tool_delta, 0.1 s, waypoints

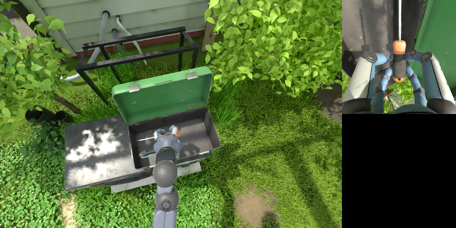R -10 682 167, 2 78 63, 50 -55 67, 37, tips 0 -26 146, 26 2 146, 3 27 146, -27 -2 145. Base. Camera 1397, 0 93 36, 100 0 0

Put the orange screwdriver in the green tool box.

R471489539510490498484t501520490i471485483m486472485r526516486 B500500500
